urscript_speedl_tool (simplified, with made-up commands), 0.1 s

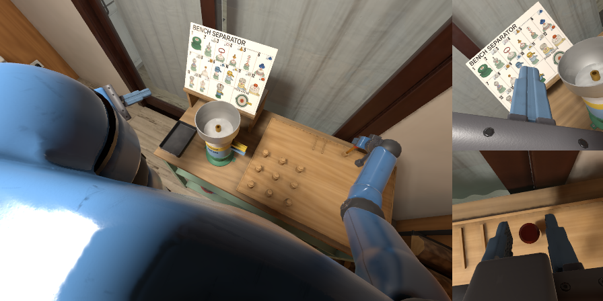R 643 757 414, 28 79 55, 89 0 -45, 42. L -236 399 384, 71 21 67, 40 67 -63, 0. Base. Camera 902, 0 90 44, 100 0 0

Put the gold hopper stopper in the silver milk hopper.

right: speedl(in_tool([-0.042, -0.003, 0.054, -0.03, 0.00, 0.03]), a=5)
right: rq_move(142)
left: speedl(in_tool([0.000, 0.000, 0.000, 0.00, 0.00, 0.00]), a=5)
left: rq_move(255)
set_base([0.000, 0.000, 0.00])
